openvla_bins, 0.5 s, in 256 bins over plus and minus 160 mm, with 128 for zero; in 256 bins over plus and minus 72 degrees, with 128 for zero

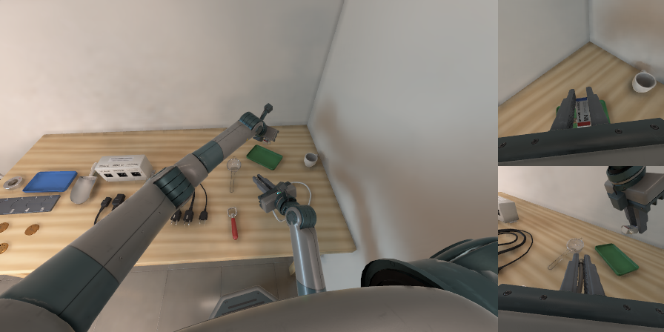R 35 52 761, -46 -39 80, 87 -39 31, 11. L 106 -150 889, 39 -2 92, 84 43 -35, 24. Camera 747, 0 -63 -77

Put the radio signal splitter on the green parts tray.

127 154 158 128 128 128 0 128 154 159 128 128 128 0
